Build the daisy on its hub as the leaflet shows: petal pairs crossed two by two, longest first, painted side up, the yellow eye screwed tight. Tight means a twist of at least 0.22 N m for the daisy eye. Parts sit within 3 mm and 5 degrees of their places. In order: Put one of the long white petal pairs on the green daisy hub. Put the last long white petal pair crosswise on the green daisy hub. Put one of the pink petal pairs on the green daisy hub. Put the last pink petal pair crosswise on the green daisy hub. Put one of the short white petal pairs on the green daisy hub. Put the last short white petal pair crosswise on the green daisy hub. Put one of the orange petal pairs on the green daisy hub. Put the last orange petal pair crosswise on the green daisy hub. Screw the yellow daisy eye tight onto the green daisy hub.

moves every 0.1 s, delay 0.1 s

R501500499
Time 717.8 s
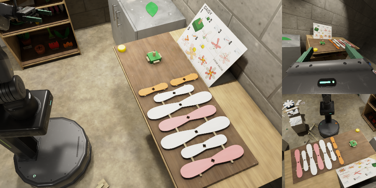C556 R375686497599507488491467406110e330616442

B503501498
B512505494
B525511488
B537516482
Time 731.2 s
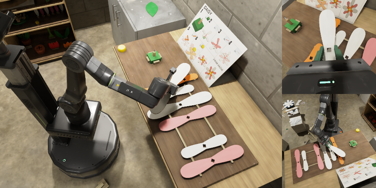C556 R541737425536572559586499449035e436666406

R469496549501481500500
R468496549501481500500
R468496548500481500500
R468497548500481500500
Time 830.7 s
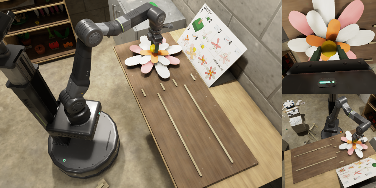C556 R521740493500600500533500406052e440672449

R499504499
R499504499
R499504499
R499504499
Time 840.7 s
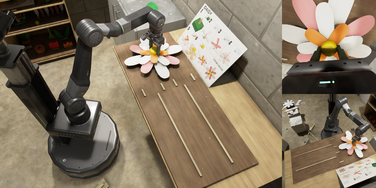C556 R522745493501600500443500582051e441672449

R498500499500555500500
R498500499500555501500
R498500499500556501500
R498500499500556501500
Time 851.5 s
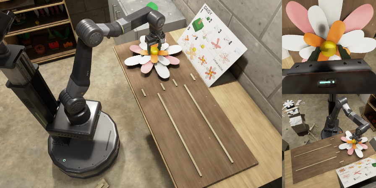C556 R521745493500600500418500443062e441672449

R499500499500445500500
R499499499501444500500
R499499499501444500500
R500499499500448499460
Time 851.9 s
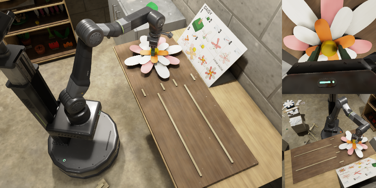C556 R521745493500600500485500401062e441672449

R500499499500467499460
R499499499500487500460
R499499499500498500460
R499499500500500500490
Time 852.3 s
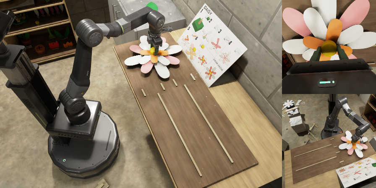C556 R521745493500600500535500406052e441672449

R499499500500500500490
R499499500500500500490
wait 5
R499499499501523500500
R499499499501546500500
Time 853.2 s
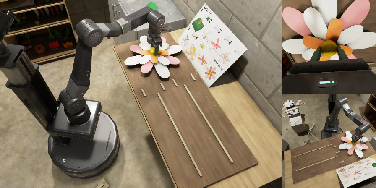C556 R521745493500600500535500406051e441672449

R499499499500555500500
R499499499500555500500
R499499499500556500500
R499499499500556500500
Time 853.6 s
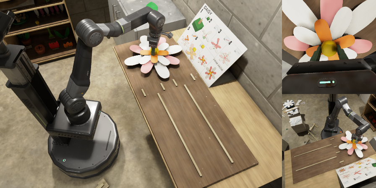C556 R521745493500600500464500407051e441672449

R499499499500556500500
R499499499500555500500
R499499499500555500500
R498499499500556500500
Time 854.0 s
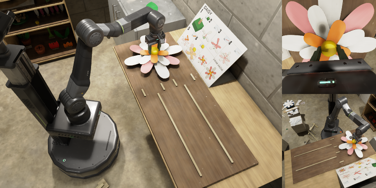C556 R521745493500600500407500463051e441672449

R498499499500556500500
R498499499500555500500
R498499499500555500500
R498499499500556501500
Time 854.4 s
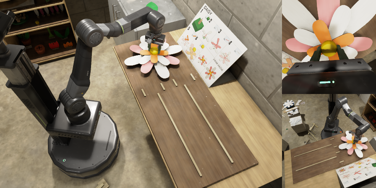C556 R521745493501600500410500543051e441672449

R498499499500556501500
R498500499500556501500
R498499499500556500500
R498499499500555500500
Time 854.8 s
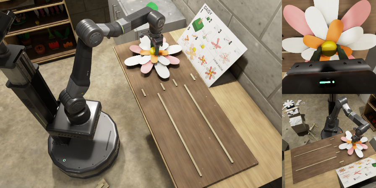C556 R522745493500600500471500596051e441672449

R498499499500555500500
R498500499500556501500
R498500499500556501500
R498499500500555501500
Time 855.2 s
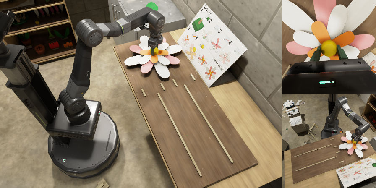C556 R522745493501600501550499587051e441672449

R498499500500555500500
R498499500500556500500
R498499500500556500500
R498499500500555500500
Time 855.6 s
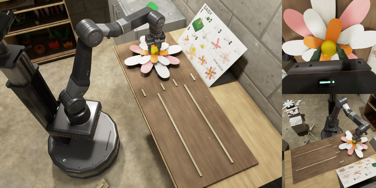C556 R521745493500600500597499522051e441672449

R498499500500555500500
R499499500501552500514
R499499500501534501511
R499499500500510501500
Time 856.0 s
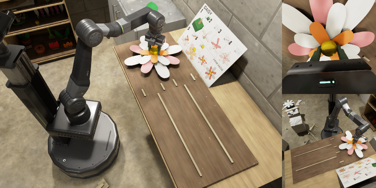C556 R521745493501600500584499446051e440672449

R499499500500481500500
R499499499500458500500
R499499499500448500500
R499499499500447500500
